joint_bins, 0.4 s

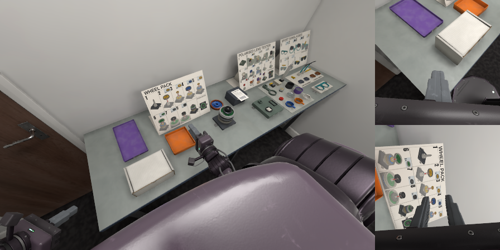R joints -22 52 -47 120 60 -4 -63, 426 -233 1107, 100 -1 -8, 8 1 100, 26. L joints -20 120 -40 131 15 6 67, 347 282 1094, 43 -52 -74, -77 -64 0, 0. Torso joints 946. Base. Head -30 54. Camera 116 -29 1647, 51 -30 -81, -50 -87 0

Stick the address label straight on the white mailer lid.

128 127 127 129 128 128 125 61 128 128 126 127 130 130 128 0 128 138 52 129 128 128
